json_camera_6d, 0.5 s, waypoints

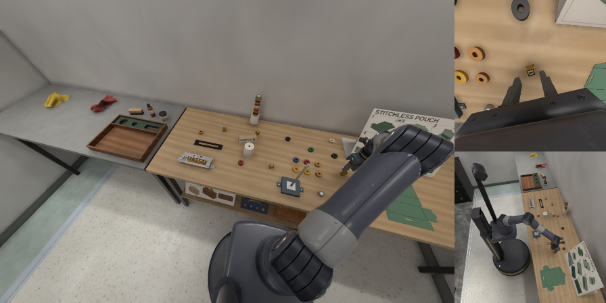R 633 92 784, 0 60 80, 99 -9 6, 40. Base. Camera 745, 0 -60 -80
{"arm": {"position": [0.633, 0.092, 0.784], "rotation": [-0.106, -0.796, 0.595, 0.994, -0.087, 0.062], "gripper": 0.040}, "base": [0.000, 0.000, 0.000]}

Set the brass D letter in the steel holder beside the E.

{"arm": {"position": [0.634, 0.108, 0.806], "rotation": [-0.082, -0.802, 0.591, 0.997, -0.066, 0.048], "gripper": 0.040}, "base": [0.000, 0.000, 0.000]}
